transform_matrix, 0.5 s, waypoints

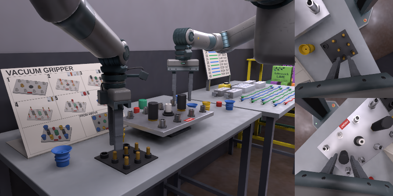R 469 -64 118, 0 -1 -100, 77 64 -1, 53. L 394 372 63, 0 0 -100, -93 37 0, 30. Base. Camera -118 797 340, 66 -72 -21, -74 -68 0
right matrix: -0.640 0.769 -0.003 0.469 0.769 0.640 -0.008 -0.064 -0.005 -0.007 -1.000 0.118; gripper: 0.053
left matrix: -0.365 -0.931 -0.002 0.394 -0.931 0.365 -0.003 0.372 0.004 0.001 -1.000 0.063; gripper: 0.030
base: 0.000 0.000 0.000

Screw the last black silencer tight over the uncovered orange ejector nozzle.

right matrix: -0.988 -0.155 -0.005 0.468 -0.155 0.988 -0.006 -0.064 0.006 -0.005 -1.000 0.119
left matrix: -0.365 -0.931 -0.002 0.395 -0.931 0.365 -0.003 0.372 0.004 0.001 -1.000 0.063
